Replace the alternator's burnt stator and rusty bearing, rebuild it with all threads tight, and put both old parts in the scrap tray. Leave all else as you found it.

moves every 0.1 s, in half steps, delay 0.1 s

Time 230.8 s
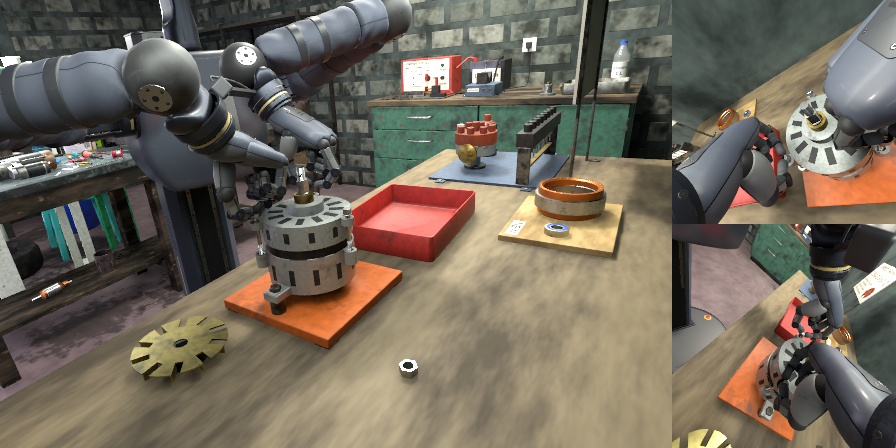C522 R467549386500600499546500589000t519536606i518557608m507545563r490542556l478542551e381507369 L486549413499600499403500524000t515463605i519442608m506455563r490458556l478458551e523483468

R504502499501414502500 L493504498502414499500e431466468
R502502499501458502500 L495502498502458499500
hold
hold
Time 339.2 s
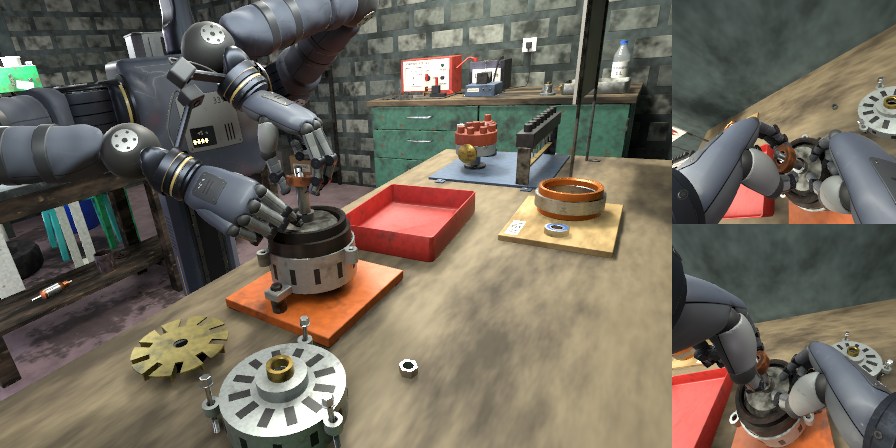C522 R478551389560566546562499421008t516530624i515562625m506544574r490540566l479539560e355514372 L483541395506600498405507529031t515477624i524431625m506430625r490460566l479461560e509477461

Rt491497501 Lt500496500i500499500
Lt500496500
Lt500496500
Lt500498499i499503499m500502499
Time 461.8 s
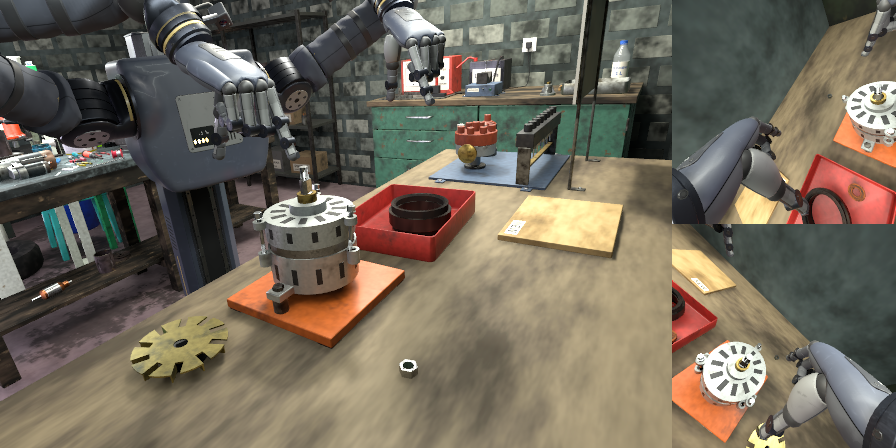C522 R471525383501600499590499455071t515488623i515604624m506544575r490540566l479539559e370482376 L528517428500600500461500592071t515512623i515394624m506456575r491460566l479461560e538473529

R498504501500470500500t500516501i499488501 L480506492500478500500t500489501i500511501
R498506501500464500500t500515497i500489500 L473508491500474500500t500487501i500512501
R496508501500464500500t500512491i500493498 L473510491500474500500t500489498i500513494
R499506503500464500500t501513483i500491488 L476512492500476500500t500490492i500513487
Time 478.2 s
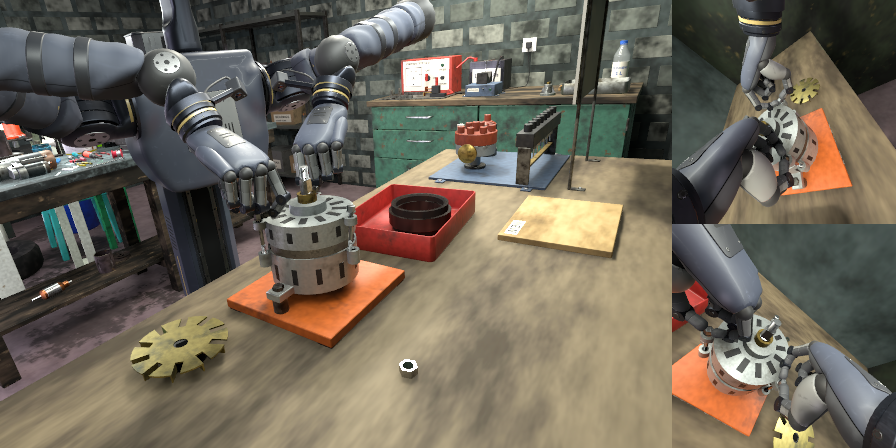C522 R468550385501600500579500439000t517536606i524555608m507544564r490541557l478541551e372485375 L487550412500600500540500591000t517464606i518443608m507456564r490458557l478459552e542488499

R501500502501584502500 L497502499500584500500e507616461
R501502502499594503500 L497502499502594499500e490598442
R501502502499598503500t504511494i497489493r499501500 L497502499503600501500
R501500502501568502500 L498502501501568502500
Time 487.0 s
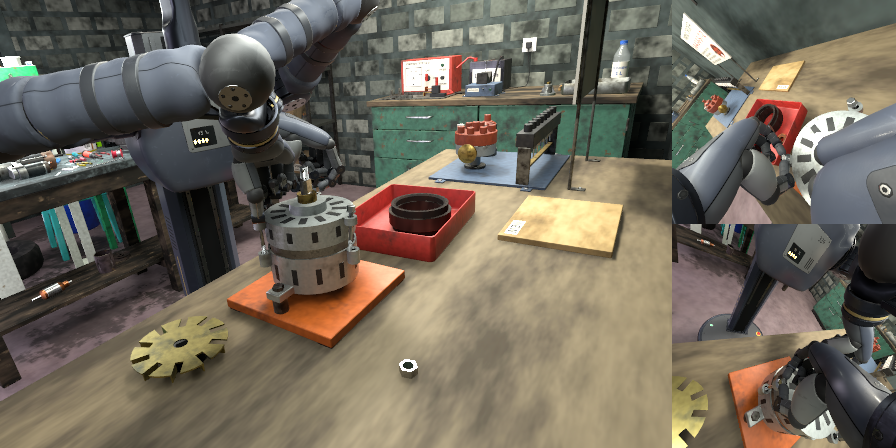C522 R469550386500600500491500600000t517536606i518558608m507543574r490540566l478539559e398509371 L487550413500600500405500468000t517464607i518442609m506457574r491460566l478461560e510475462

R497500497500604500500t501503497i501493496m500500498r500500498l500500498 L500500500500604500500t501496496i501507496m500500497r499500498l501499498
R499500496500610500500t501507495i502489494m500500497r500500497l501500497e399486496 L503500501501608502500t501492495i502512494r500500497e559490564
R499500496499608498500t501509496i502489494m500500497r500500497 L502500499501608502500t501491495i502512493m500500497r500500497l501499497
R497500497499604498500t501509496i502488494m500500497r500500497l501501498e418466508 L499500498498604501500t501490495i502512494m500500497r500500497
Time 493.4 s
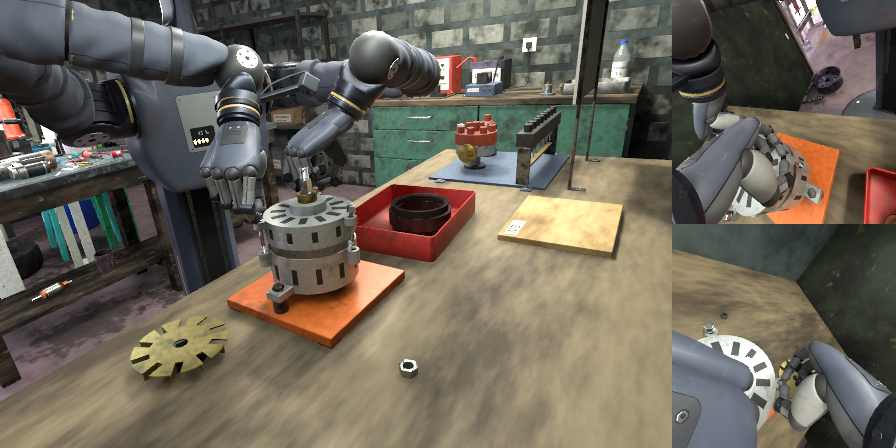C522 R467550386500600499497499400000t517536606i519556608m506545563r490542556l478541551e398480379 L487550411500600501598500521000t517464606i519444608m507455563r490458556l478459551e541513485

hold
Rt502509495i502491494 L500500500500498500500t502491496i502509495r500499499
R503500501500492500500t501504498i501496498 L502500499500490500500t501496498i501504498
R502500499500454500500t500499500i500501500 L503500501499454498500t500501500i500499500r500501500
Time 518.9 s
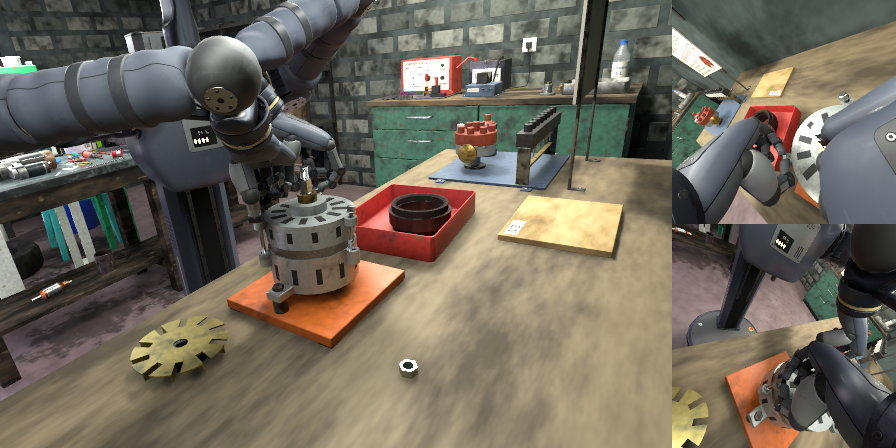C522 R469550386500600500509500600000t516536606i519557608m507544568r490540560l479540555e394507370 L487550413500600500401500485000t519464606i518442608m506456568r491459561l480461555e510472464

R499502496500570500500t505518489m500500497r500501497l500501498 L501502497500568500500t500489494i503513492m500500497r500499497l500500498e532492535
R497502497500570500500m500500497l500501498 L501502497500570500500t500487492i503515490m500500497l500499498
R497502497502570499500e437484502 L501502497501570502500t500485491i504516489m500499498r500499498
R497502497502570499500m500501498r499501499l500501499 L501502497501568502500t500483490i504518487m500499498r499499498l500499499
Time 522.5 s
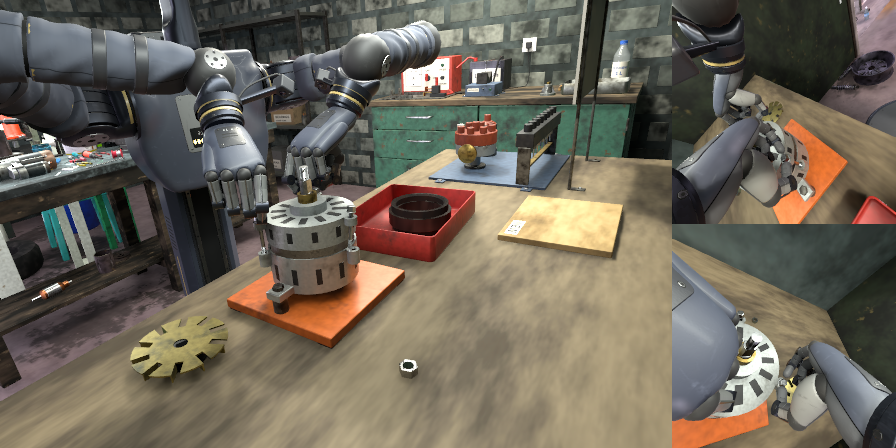C522 R468550386500600500536500407007t518531607i518562608m506544574r490541566l478540559e387485375 L487551412499600500582500558006t519468607i518437608m506457570r490460560l478461556e544499494

Li500501499m500500503r500500505l501500503
Rt500501500 L499498498t499499500i500501500r500499504
R500498500500496500500 L500498500500496500500i500501500r500500502
R500498500500470500500 L500498500499470498500r500500501e497464514
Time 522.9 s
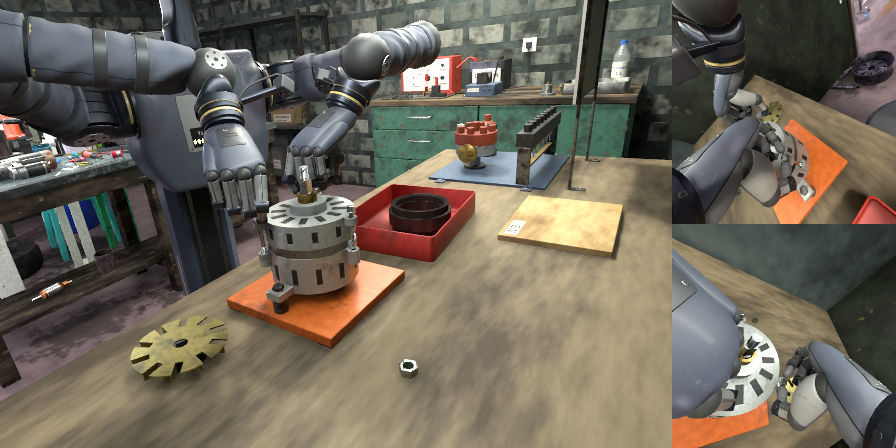C522 R468551386500600500536500407006t518532607i518562608m506544574r490541566l479540559e387485375 L487550411499600500582500558006t518468607i518438608m506457573r490460565l479461559e544499494

R499500498500440500500 L501500502499440498500r500500501
R497500499500426500500 L499498503500426500500e486424526
R499498498500426500500 L499498503500428500500
R502498499500430500500e445510501 L501498502500430500500
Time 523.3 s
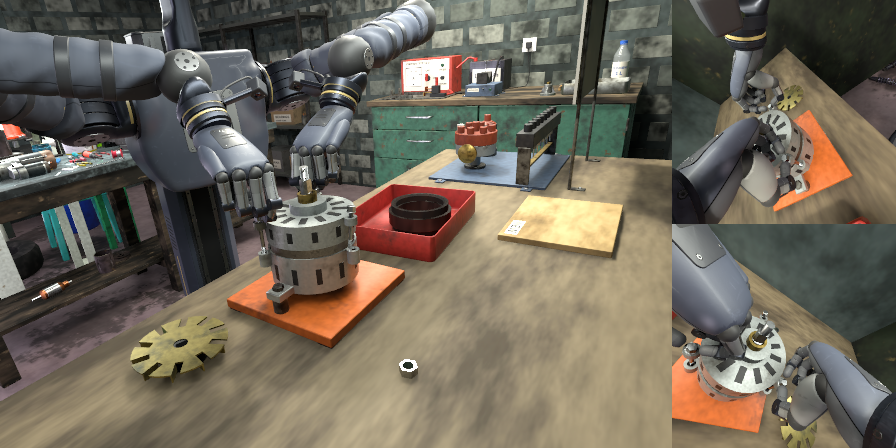C522 R468550386500600500573500431006t518532607i518562608m506544574r490541566l479540559e377488373 L488550412500600500550500587005t518467607i518438608m506457574r490460566l479461560e542488498

R502500499500432500500 L501500502501430502500e474450492
R502500499500430500500 L499500503500430500500e481476482
R501500497502428499500 L500500500500426500500
R501500497501426497500 L500500500500424500500
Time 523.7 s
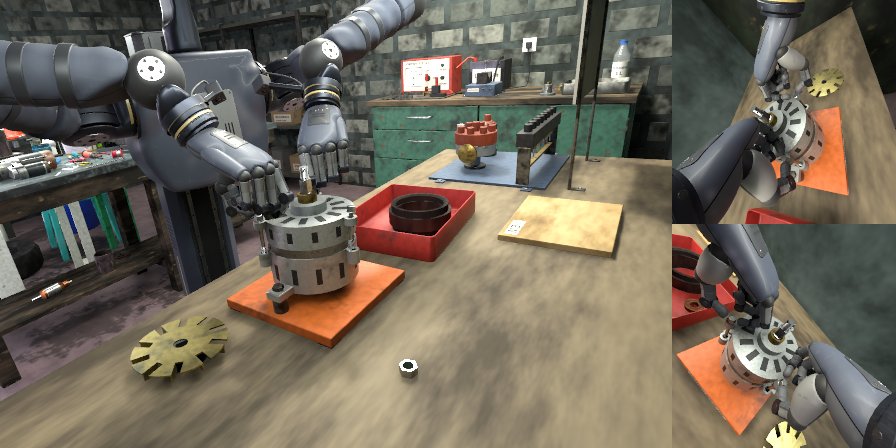C522 R468550386499600500597501477006t518532607i518562608m506544574r490541566l479540559e367491373 L488550412500600501500499600005t518467607i518438608m506457574r490460566l479461560e537477497

R502500499499424498500 L498500501500422500500
R502500499498422501500e515550488 L498500501500422500500e452470443
R502500499500418500500 L498500501500420500500
R501502502500410500500 L498500501502412499500e438476433
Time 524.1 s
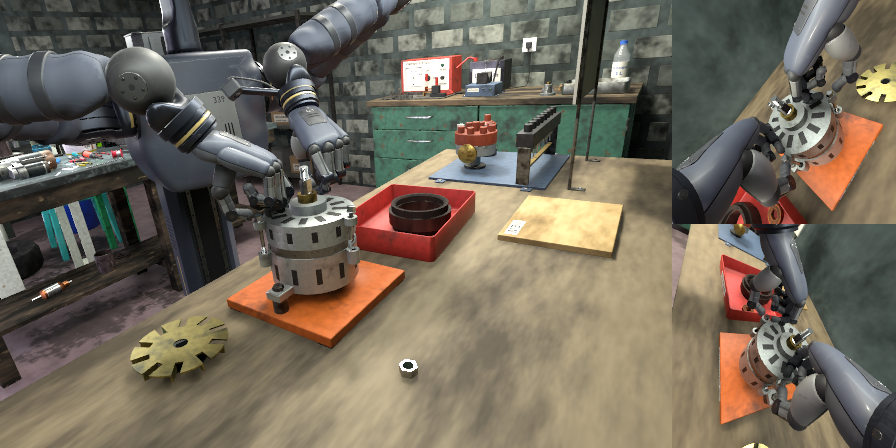C522 R468550385499600500594501534006t518532607i518562608m506544574r490541566l479540559e367500371 L488550413500600500444500583005t518467607i518438608m506457574r490460566l479461560e529471487

R503502501500404500500 L498500501502404499500
R503500503500396500500e583520495 L498500501502396499500e430492430
R503500503500396500500 L496502501500396500500
R501500504500414500500 L496500501500414500500
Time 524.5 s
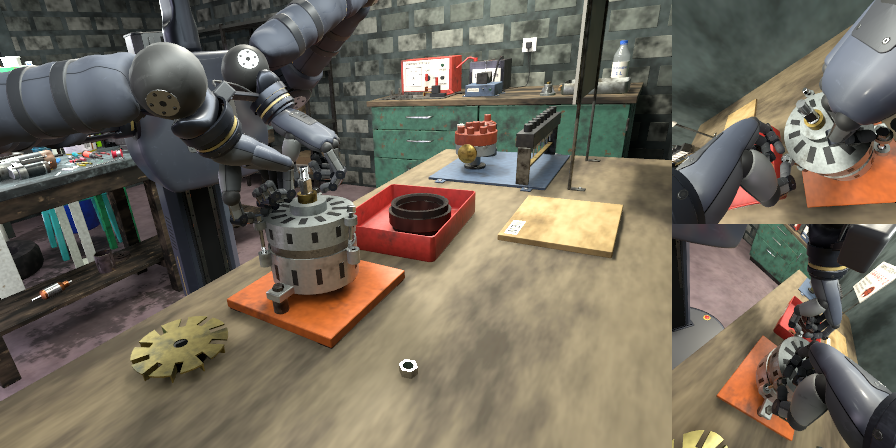C522 R469550386500600500547500588006t518532607i518562608m506544574r490541566l479540559e381507369 L487550413500600500403500524005t518467607i518438608m506457574r490460566l479461560e516468472

R501502502500434500500 L498502501500434500500
R501502502498444501500e550496510 L498502501500444500500
R501502502498450501500 L498502501502450499500e477508478
R501500502498468501500 L500500500503470501500
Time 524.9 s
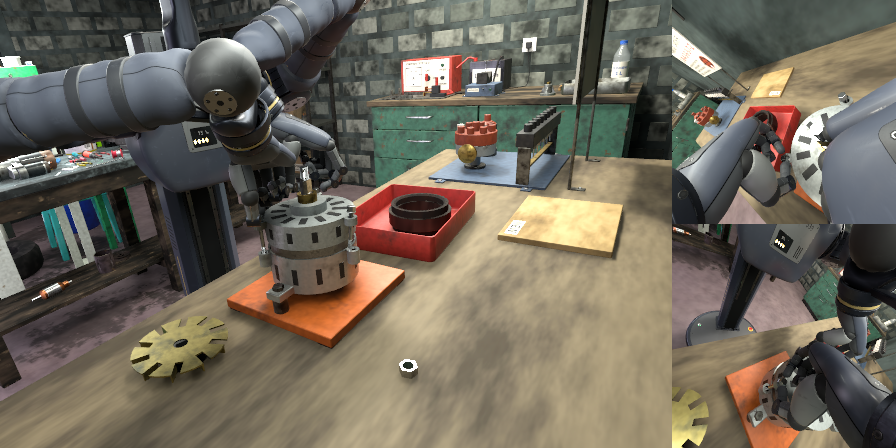C522 R469551386500600500498500600006t518532607i518562608m506544574r490541566l479540559e395508371 L487551413500600500403500474005t518467607i518438608m506457574r490460566l479461560e508471464

L500500500501490502500
hold
hold
Rt500499500 Lt500496500i501505500
hold
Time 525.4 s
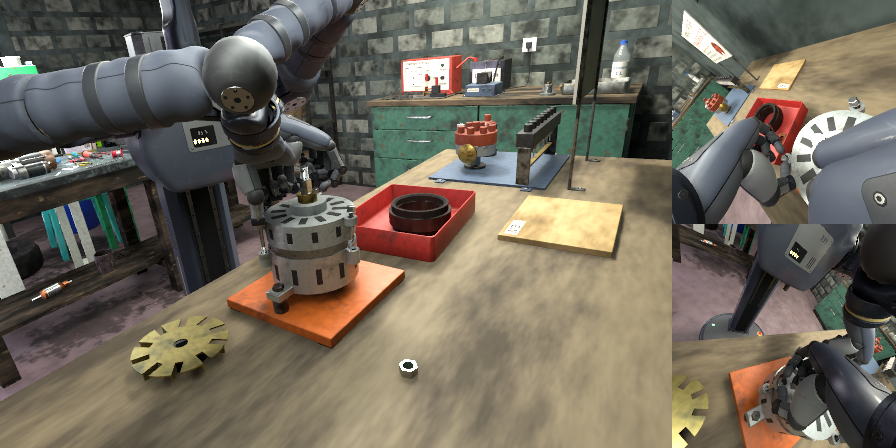C522 R469551386500600500489500599006t518532607i518562608m506544574r490541566l479540559e399508372 L487551413500600501406500465005t518467607i518438608m506457574r490460566l479461560e506471462

Li501505500
Lt500503500
Lt501495496i501507496m500500499r500500499l500500499
Lt502487492i503513491m500500497r500500497l500500497
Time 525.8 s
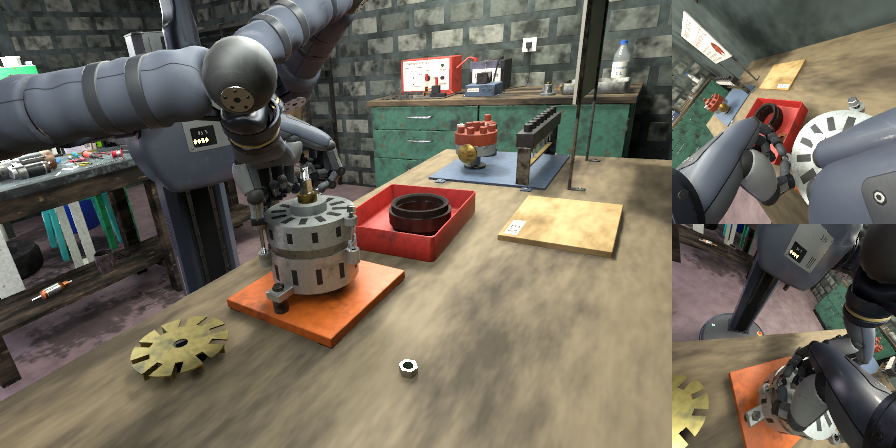C522 R469551386500600500489500599006t518532607i518562608m506544574r490541566l479540559e399508372 L487551413500600501406500465001t518466607i519443609m506457574r490460566l479461560e506471462

Lt502486492i503514491
Lt501490495i502511493m500500497r500500497l501500497
R497498499500516500500 L500500500500516500500t501490494m500500497r500500497
R499500498500544500500 L500500500500544500500t501488493i503513491m500500497r500500497l501499498
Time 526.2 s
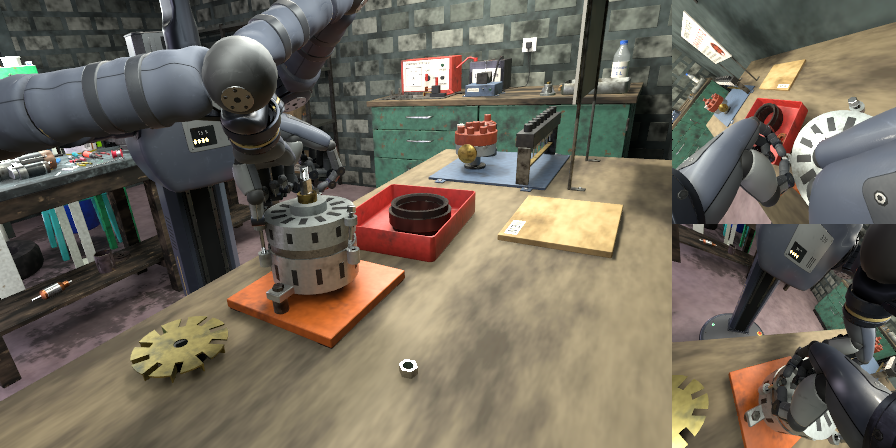C522 R469551386500600500491500600007t518531607i518562608m506544574r490541566l479540559e399508372 L487551413499600501406500467000t518464606i518443608m506457570r490460562l479461556e506471462

R499500498500562500500 L500500500500562500500t501490494i503512492m500500497r500500497l500499498
R499500498500568500500e435494491 L502500499500568500500t500493496i502510494m500500497r500500497l500500498
R499500498501568497500 L501500497498568501500t500492496i503511493m500500497l500500498
R499500498501568497500 L502500499498568501500m500500497r500499498l500499498e536490540
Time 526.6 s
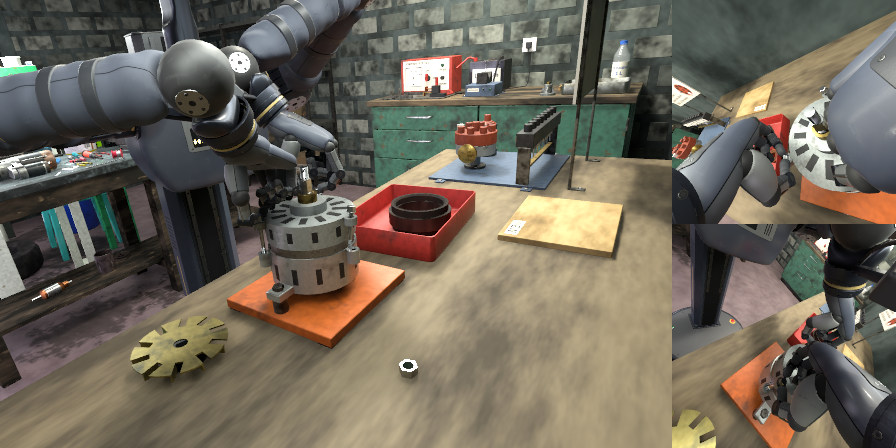C522 R469551386499600500536501593007t518531607i518562608m506544574r490541566l479540559e388508370 L487551413500600501401500512000t519464605i519443608m506457566r490460559l479460553e511469468

R497500499500568500500 L500500500500570500500t500490495m500499498
R497498499500570500500 L503500501500568500500t501488493i496509493m500499498l500499499
R501498502500570500500e447478506 L503500503500568500500t501486492i495509494m500499499r499499499l500499499e547506549
R501498502500568500500 L508500504500568500500t502486491i498511493
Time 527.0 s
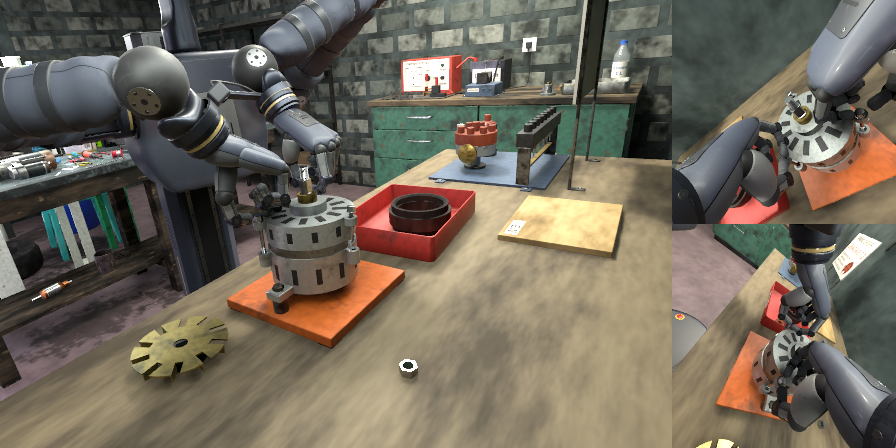C522 R468551385500600500578500563007t518531607i518562608m506544574r490541566l479540559e375506369 L486551412499600500421499561000t517463605i521447606m506456563r490459557l478459552e520469476

R501498504500568500500 L513500508500568500500t502487492i502510493r500499499
R504500505500568500500e472466510 L513500508498566501500t502484491i502514492r500498499e551520558
R503500503500568500500 L515500507500566500500e544522558
R501498504500570500500 L515500507501566502500t502484490e541526555
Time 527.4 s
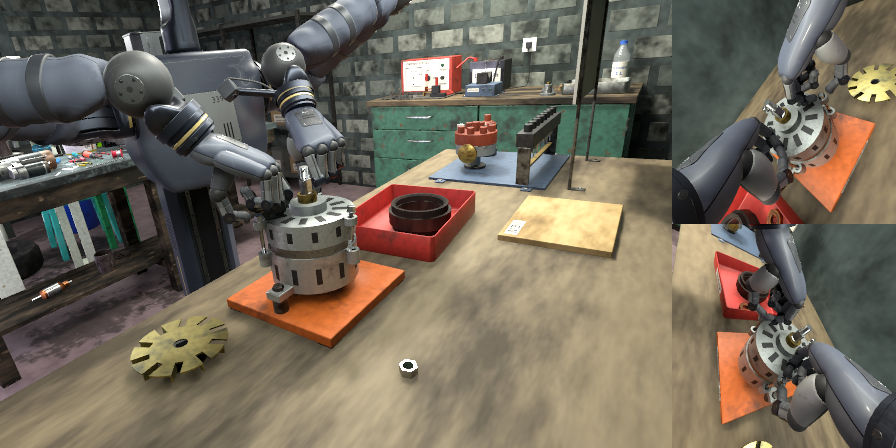C522 R468551385500600500599500516007t518531607i518562608m506544574r490541566l479540559e367499371 L486550411500600500462500592000t518460604i520449606m506455563r490457556l478458551e530472487

R501498504500570500500 L517502505501566502500t502483489i503516490e539528548
R503498503500570500500 L516504503500566500500e533530539
R503500501500570500500 L515504501500566500500t502483488e528532530
R503500501500570500500 L515504499501568502500t501482488i503516489
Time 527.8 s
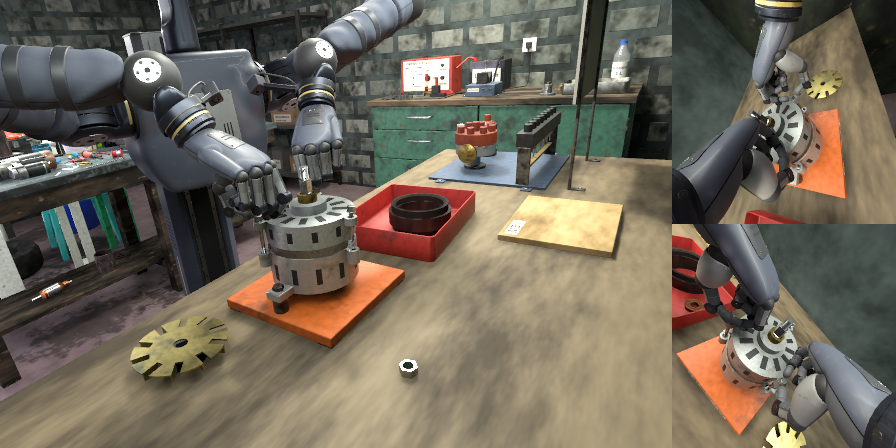C522 R467550386500600500594500465007t518531607i518562608m506544574r490541566l479540559e367492373 L486550412501600501513499599000t519459605i520450606m506455563r490457556l478458551e537477496

R503500501500570500500 L516504496501568502500
R504500501501570502500 L516504496501568502500
R504502501501570502500 L516504496501568502500
R506502498500570500500e569478509 L517504494501568502500i504517488
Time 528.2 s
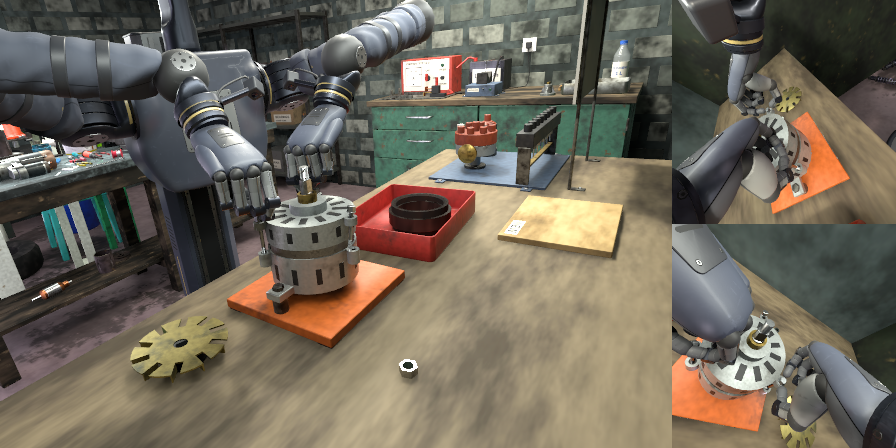C522 R467550386500600500563500423007t518531607i518562608m506544574r490541566l479540559e376488373 L485550412501600500561499579000t519459606i520449607m506455563r490457556l478458551e542488498

R504502499500554500500 L514504493501552504500
R504502499501526502500 L514504493501524504500
Li504517488
hold
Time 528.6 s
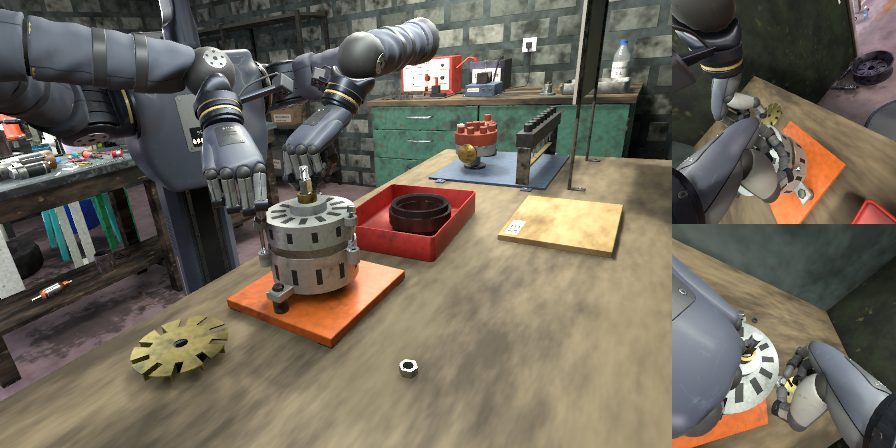C522 R467550386500600499536499407007t518531607i518562608m506544574r490541566l479540559e387485375 L486550413500600500582500557000t519459606i519449607m506455563r490457556l478458551e543497494

hold
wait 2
R507506495
R508506493
hold
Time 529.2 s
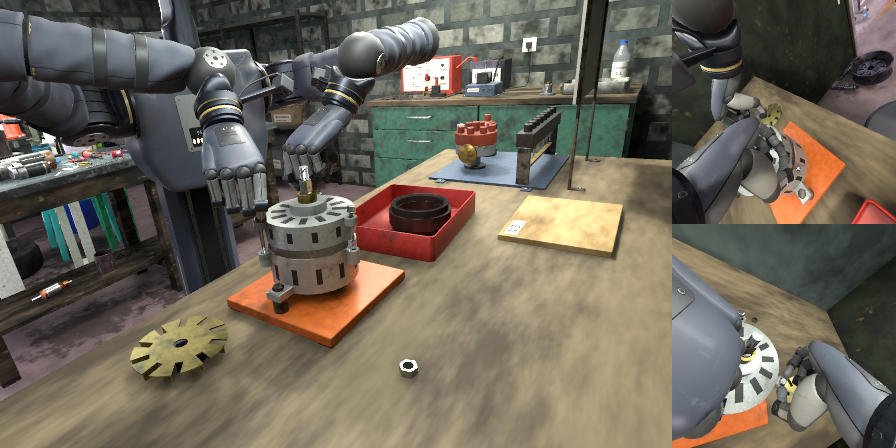C522 R467550386500600500536500407007t518531607i518562608m506544574r490541566l479540559e387485375 L486550413500600500582500557000t519459606i519449607m506455563r490457556l478458551e544497494

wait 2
Lt501484489i503515489
Lt500493494i501506495m500500503r500502504l501502502
Lt499504500i499494500m500503506r500504505l501502506
Lt498510502i498489501m500499508r500502508
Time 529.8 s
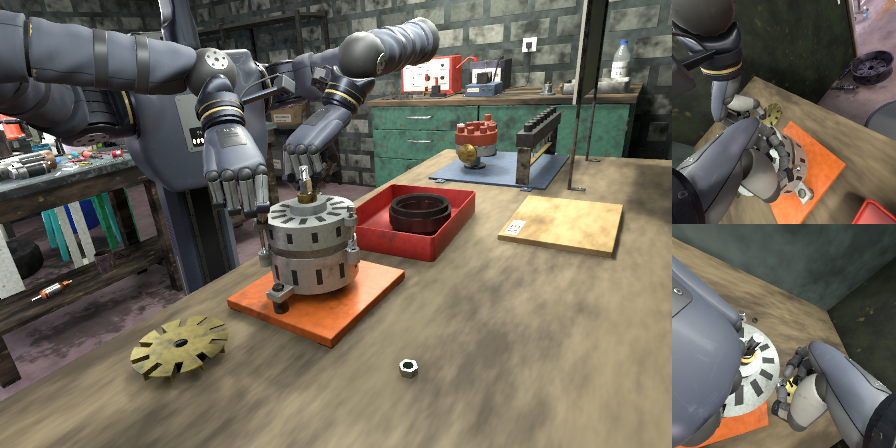C522 R468551386500600500536500407007t518531607i518562608m506544574r490541566l479540559e388485375 L486550413500600500582500557000t520459605i521449606m506455564r490457557l478459551e544497494

Lt496511503m500500506l500501503
R501502497 Lt497508501i497490503m500500505l500500502
Lt499502500i497490504r500500502l500500502
Li497490504m500500502
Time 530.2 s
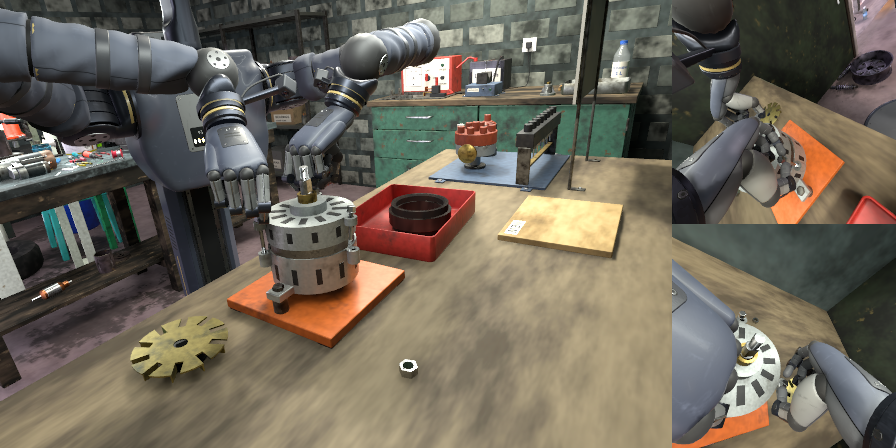C522 R468551386500600499536500407007t518531607i518562608m506544574r490541566l479540559e388485375 L487550413500600500582500557004t517469607i520444605m506456572r490460564l479461557e544498494

Li497492504r500500501
Li500501500l500500501
L499500503500500500500i500503499
Li501504499
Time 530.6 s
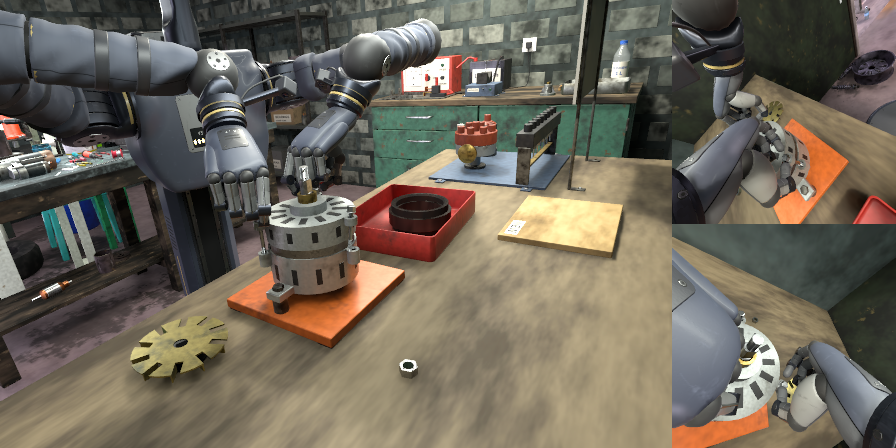C522 R468551385500600500536500407007t518531607i518562608m506544574r490541566l479540559e388485374 L487551411500600500582500558008t517469607i517434609m506456574r490460566l479460559e544498494

hold
hold
hold
R497498503
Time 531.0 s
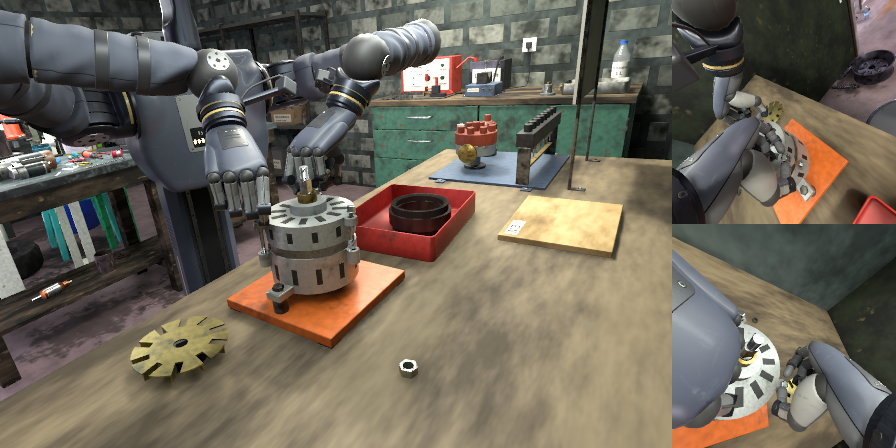C522 R468551385500600500536500407007t518531607i518562608m506544574r490541566l479540559e388485375 L487551411500600500582500557007t517469607i518438608m506456574r490460566l478460559e544498494

R497496503
hold
R498500501
hold
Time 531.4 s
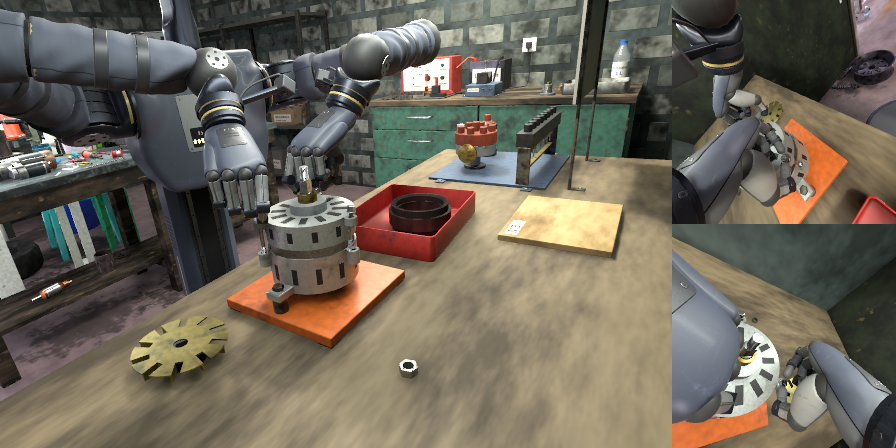C522 R468551386500600500536500407007t518531607i518562608m506544574r490541566l479540559e387485375 L487551412500600500582500558007t517469607i518438608m506456574r490460566l478460559e544498494

hold
Rt500501500i500499500 Lt500500499i500502499
R500498500 L500498500t501496498i501505498m500500498r500500499l501500499
R500498500500482500500 L500498500500504500500t501499500i500500499m499500500r500500501l500501500
R502498499500448500500 L500498500500510500500i499498500m500500501r500500501
R499500498500422500500e424520491 L498500501500514500500t500501501i499497501l500500501
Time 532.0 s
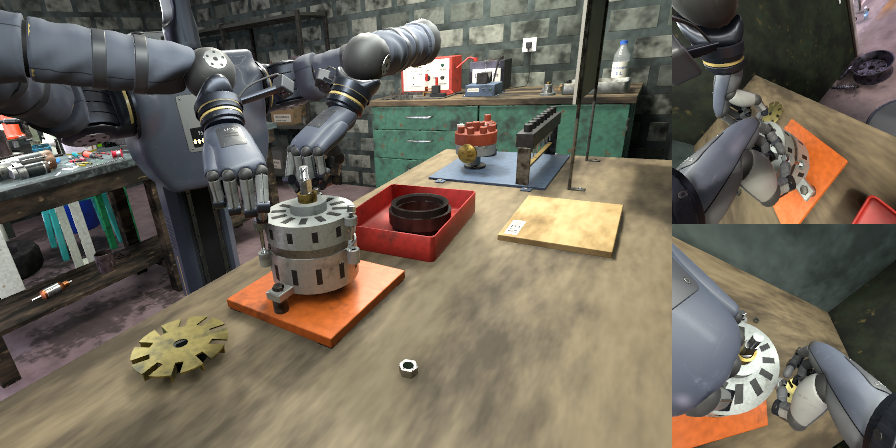C522 R468550386500600500541500409006t518532607i518562608m506544574r490541566l479540559e386485374 L487550412500600500582500557003t518467606i519441607m506456573r490460566l479461559e543498494

R499502498502416499500 L497502499500516500500i500499501
R499500498501434497500 L499502498500512500500
R502500499499468498500
Lr500500499
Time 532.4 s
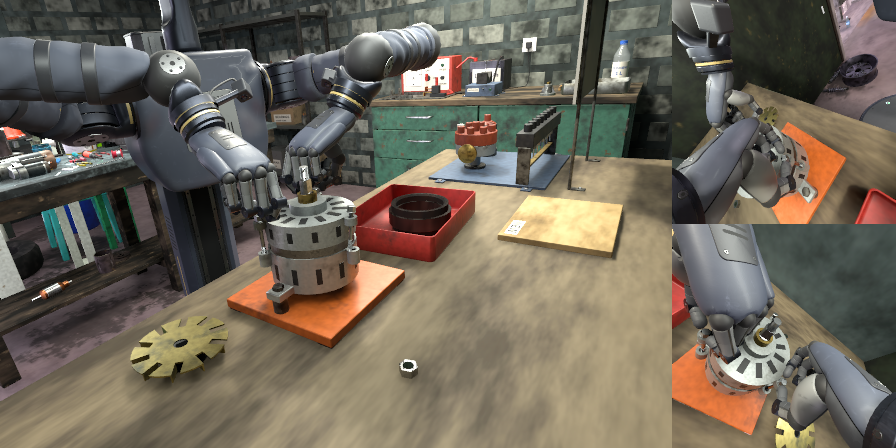C522 R468551385500600500583500444005t518532607i518562608m506544574r490541566l479540559e371491373 L487551411500600500588500548005t518468607i518438608m506456575r490460567l479461560e543500492

hold
hold
Rt499504500i500495500 L498500501t499495500i500505500
hold
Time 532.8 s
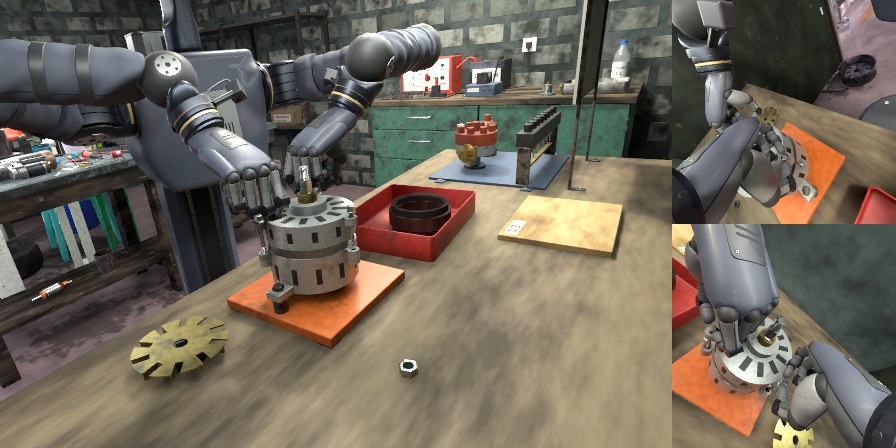C522 R468551386500600500585500447005t518532607i518562608m506544574r490541566l479540559e371491373 L487551411500600500588500548005t518468607i518438608m506456575r490460566l479461560e543500492

Ri501494500 Lt500496500i501505500
Rt500498499i500499499 Lt501498498i501504498m500500499
Rt501508495i502491494m500500499r500500499l500500499 Lt502488492i503514491m500500497r500500498l500500498
Rt503518489i504483488m500500497r500500497l500500497 Lt503480485i504521484r500500497l501500497
Rt502516491i503485490 Lt502484490i504517488m500500497r500500497
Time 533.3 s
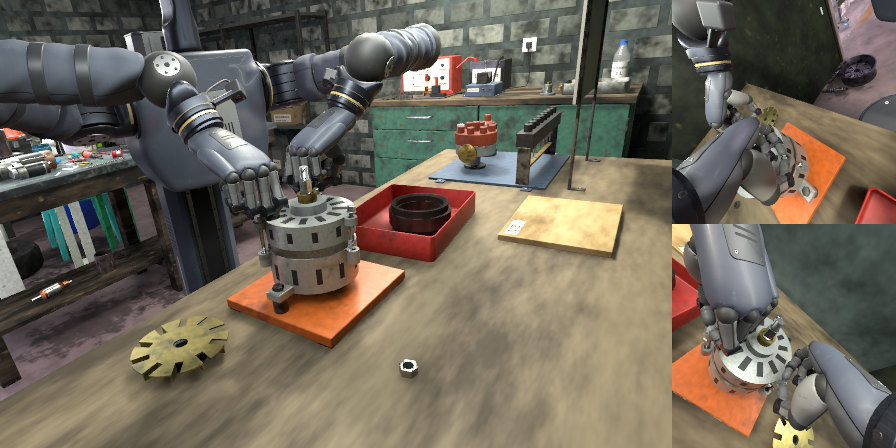C522 R468551385500600500585500447000t517535606i519557608m506544574r490541566l479540559e371491373 L487551411500600500588500548000t517464606i518442608m507456573r490460565l479461559e543500492

Rt502514492i503485491m500500497r500500497l501501498 Lt502482489i504519488m500500497r500500497l501499497
R500500500t503516490i504483489m500500497r500500497l501501498 Li504520487m500500497r500500497
Rt503517489m500500497l501501498 Lt503481488i505520486m500500497r500500497l500500498
Rt503519488i504481487m500500497r500500497l500500498 Lt503480486i505521484m500500497r500500497l500500498
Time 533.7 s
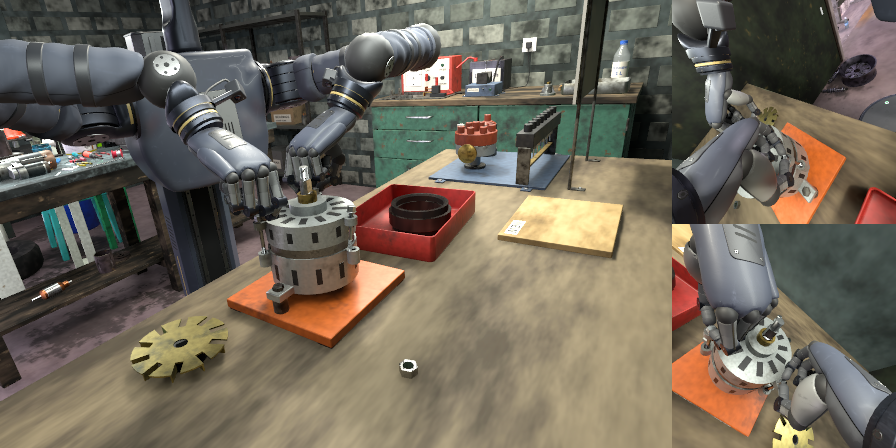C522 R468551385500600500585500447000t517536606i519557608m506544570r490541562l479540556e371491373 L487551411500600500588500548000t518464606i518442609m507456569r490460561l479460555e543500492

Rt503521486i505479485m500500497l500500498 Lt503478485i505522483m500500497l500500498
Rt504524484i506477482m500500497r500501497l500500498 Lt503478484m500500497r500499497l500499498
R500502500500516500500t504525482i506476480m500500497l500501498 L501502502500516500500i506523482m500500497l500499498e497504491
R498502501500544500500r500501498 L499502503500544500500t504476482i506525480m500499498
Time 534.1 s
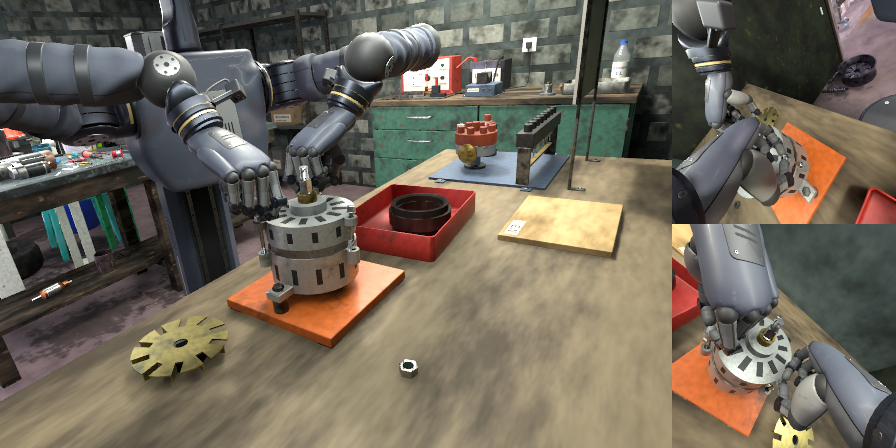C522 R468550385500600500585500447000t517536606i518557608m506544566r490541559l479541553e371491373 L487551411500600500588500548000t517463606i518442609m507456565r490460558l479460553e543500492

R496502499500562500500m500501498r500501498l500501499e551478505 L499502503502562499500m500499498r499499499l500499499
R496502499501568502500 L499502504502570499500
R496502499500556500500 L498502507500556500500e479508459
R498502501500528500500 L498502507500528500500i506525479r500498499
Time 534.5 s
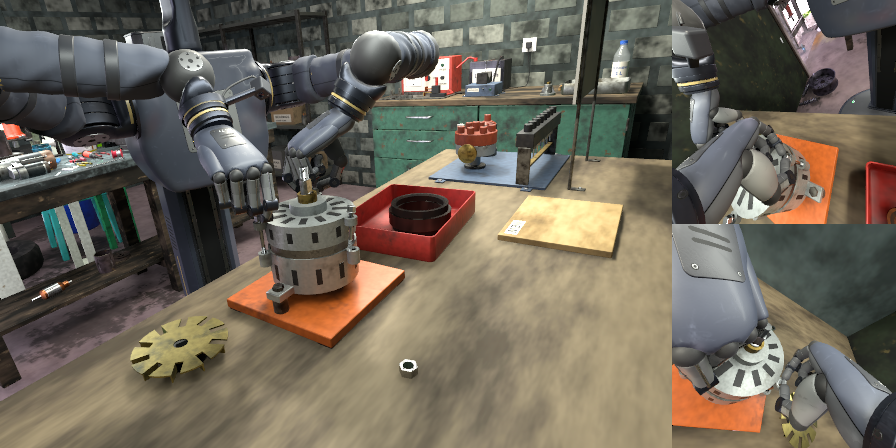C522 R467550385500600500558500418000t516536606i519556608m506545563r490542556l478542551e380487373 L487550411500600500600500509000t520462606i518442609m507455563r490458556l478458551e540504483

hold
hold
R498502501501530502500e532486506 L501502508500530500500
R499502503501558502500 L501502508500560500500
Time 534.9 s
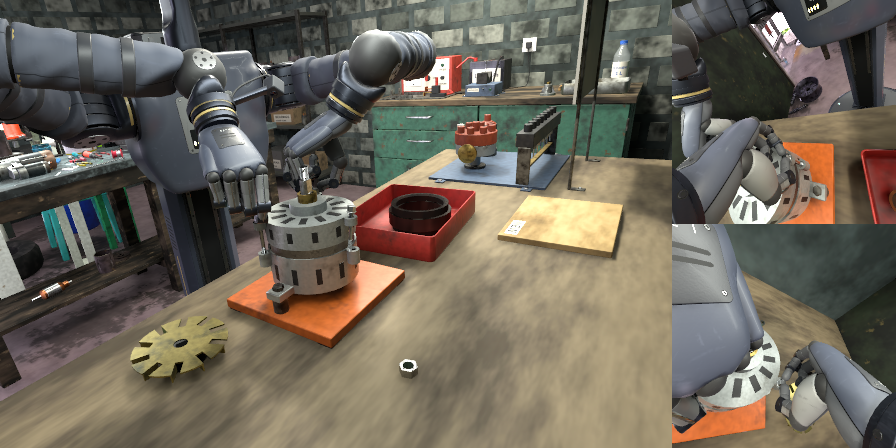C522 R467550385501600500547500412000t516536606i519556608m506545563r490542556l478542551e383487374 L487550411500600500600500498000t520462606i518442609m507455563r490457556l478458551e538504480

R499502504500568500500 L502502510501570502500
R499502504500564500500 L502502510502566499500t500478483
R499502504499542503500e540494511 L503502509502544499500
hold
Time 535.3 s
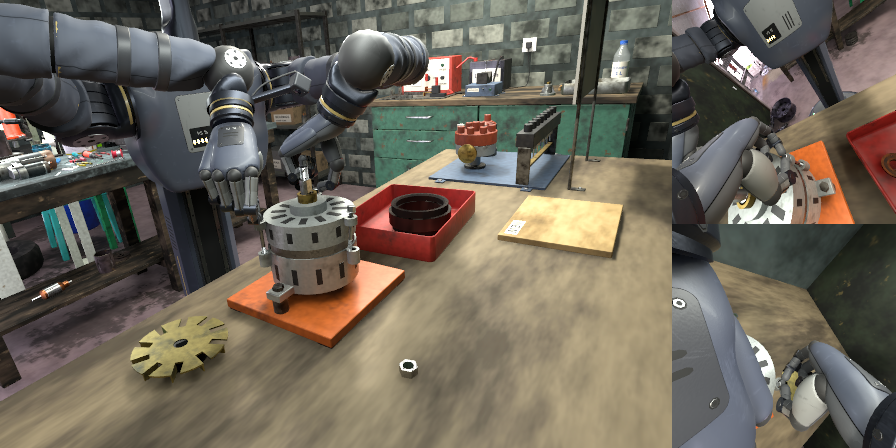C522 R467550386501600500503500400000t514536607i519556608m506545563r490542556l478542551e395484376 L487550411500600500589500454000t520463606i518442609m507455563r490457556l478458551e532506470

Rt509525481i506477481r499501500 L505502509500504500500
hold
Rt506520487i504482487r500501500 L505502507t500481488i505520485
Rt501507496i501493496r501500500 Lt500493496i502508496
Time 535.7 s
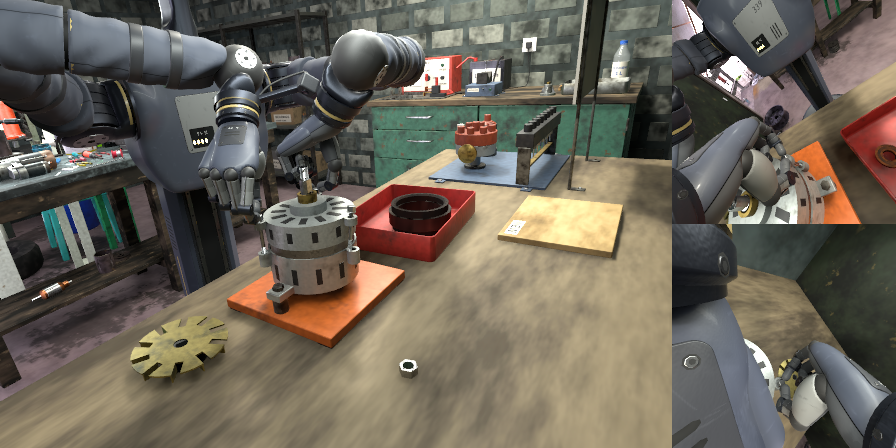C522 R467550386500600500496500400000t515536607i519556608m506545563r490543556l478542551e398483377 L487550412500600500585500448000t520463607i518442609m507455563r490457556l478458551e531506469

Rt499499500i500501500 Lt500501500i500499500
Rt499498500i500502500r500499500 Lt501502500i500498500
Rt500496500i500504500 Lt502503500i499496500
Rt500495500i500504500 Lt500505500i499495500m500500502r500501501l500501501
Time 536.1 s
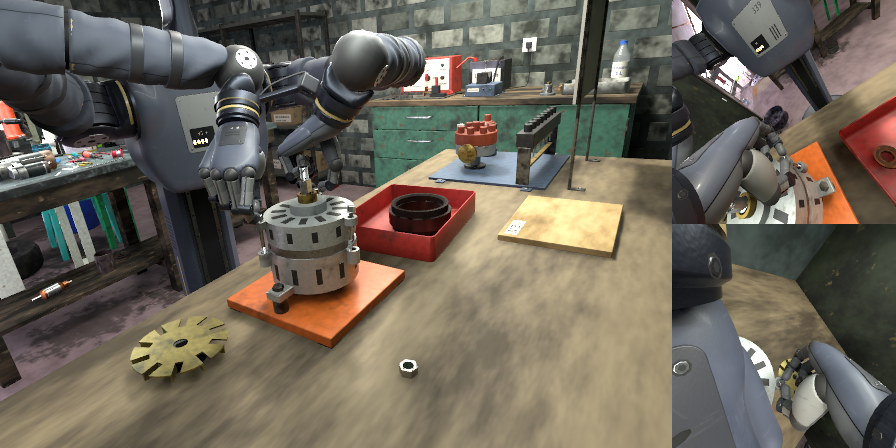C522 R467550386500600499496499400000t514536606i518557608m506545563r491542556l478542551e398483377 L487551413500600501585500448001t519464606i518442609m507455563r490457556l478458551e531506469

Rt501497500i499505500m500499505r500498503l501498502 Lt499503500m500501506r500501502l500500503
Rt502499500i499503500m500498507r500499506l500499503 Lt498501500i500499499m500502507r500502506l500501504
Rt503500500m500499507l500498505 Lm500501507r500501504
Rm500500506r500500503 Lm500500505r500501506l501502505
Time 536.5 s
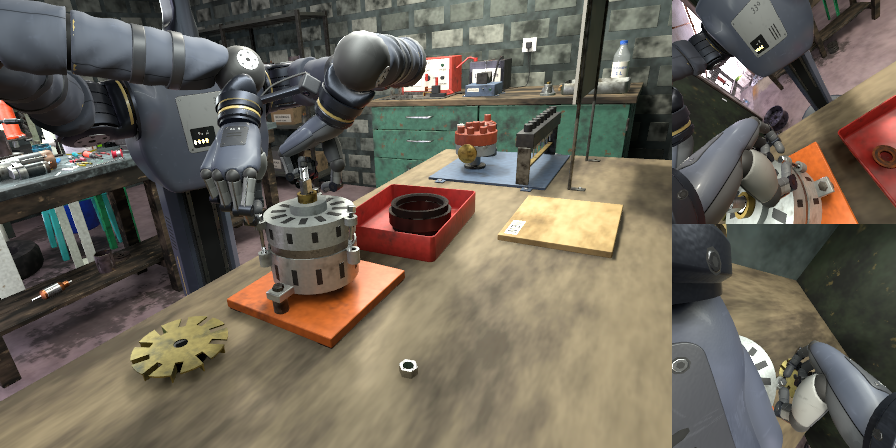C522 R467551386500600500497500400006t515532606i518563608m506543567r491540559l479541553e398484377 L487551413500600501585501448006t519468606i518437608m507457568r490458559l478459554e531506470

Ri500499500m500500502r500500502 Lm500499504r500501505l501502503
Rm500500502r500500502l500500502 Lr500501503l501501503
Rm500501502 Lr500500502
R500496500r500500503l501500503 L500498500500498500500
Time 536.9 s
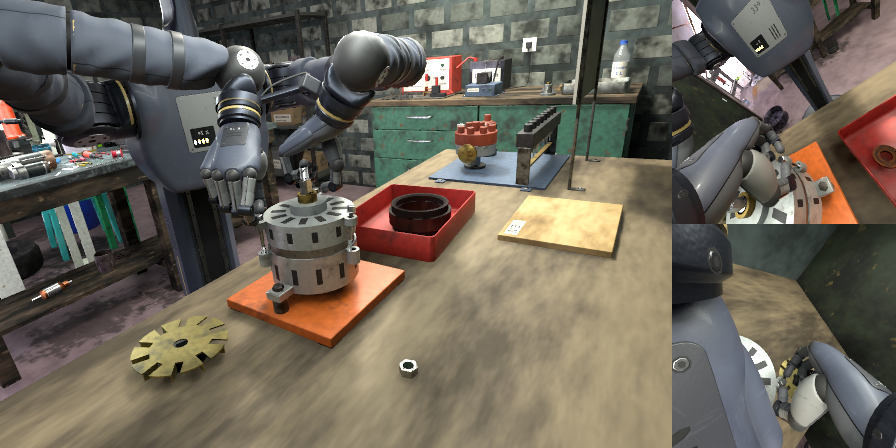C522 R467551386500600500497500400006t517532606i518562608m506543572r490541563l478539557e398484377 L487551413500600501585501448006t518468606i518438608m507456574r490460565l479461558e531506469

R502474499l501500502 L501488502500484500500l500500501
R503452497500498500500 L499474504500470500500e518482526
R507454495500488500500 L501470508500464500500e520474533
R510468492500478500500 L502470510500462500500e524482538
